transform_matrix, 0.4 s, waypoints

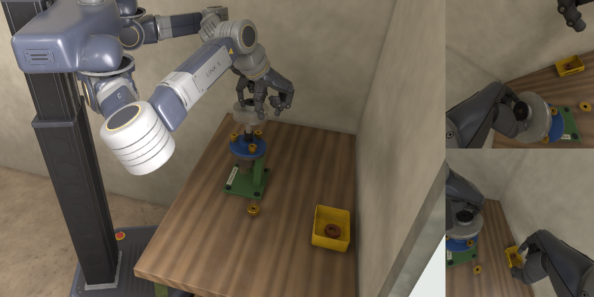R 464 -224 386, 0 0 -100, 95 31 0, 17, tips 14 24 125, 15 70 126, 7 43 74, -10 41 66, -22 40 60. L 459 -37 315, 0 2 -100, -100 0 0, 20, tips 15 -22 124, 14 -70 125, 7 -45 63, -10 -43 56, -22 -42 51. Base. Camera 248 -970 821, 11 81 -58, 99 -12 2
right matrix: -0.312 0.950 -0.005 0.464 0.950 0.312 0.000 -0.224 0.001 -0.005 -1.000 0.386; gripper: 0.017; thumb: 0.014 0.024 0.125; index: 0.015 0.070 0.126; middle: 0.007 0.043 0.074; ring: -0.010 0.041 0.066; little: -0.022 0.040 0.060
left matrix: 0.003 -1.000 0.003 0.459 -1.000 -0.003 0.019 -0.037 -0.019 -0.003 -1.000 0.315; gripper: 0.020; thumb: 0.015 -0.022 0.124; index: 0.014 -0.070 0.125; middle: 0.007 -0.045 0.063; ring: -0.010 -0.043 0.056; little: -0.022 -0.042 0.051
base: 0.000 0.000 0.000

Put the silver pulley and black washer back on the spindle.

right matrix: -0.310 0.951 0.005 0.464 0.951 0.310 0.002 -0.224 0.000 0.005 -1.000 0.386; thumb: 0.014 0.024 0.124; index: 0.016 0.069 0.126; middle: 0.007 0.044 0.073; little: -0.021 0.040 0.060
left matrix: 0.003 -1.000 0.004 0.459 -1.000 -0.003 0.018 -0.037 -0.018 -0.004 -1.000 0.309; gripper: 0.005; thumb: 0.016 -0.050 0.115; index: 0.019 -0.042 0.115; middle: 0.007 -0.044 0.063; little: -0.022 -0.042 0.050
